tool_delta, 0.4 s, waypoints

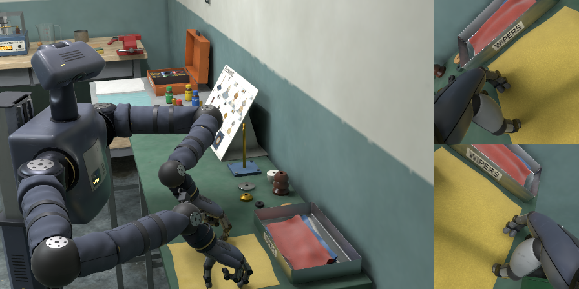R 0 823 1135, -7 100 2, 98 7 20, 60, tips 15 9 124, 23 84 125, 6 84 125, -10 40 66, -21 39 59. L -41 824 1335, -6 100 -5, -98 -7 -19, 60, tips 15 -9 124, 24 -84 125, 6 -84 125, -10 -40 66, -21 -39 60. Base. Camera 843, -1 37 93, 100 2 0

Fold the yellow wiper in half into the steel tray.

R500500501500500500499t500500500i500500500r500500499l500500500 L500500503t500500500i500500500m500500500r500500500l501500499 B500500500
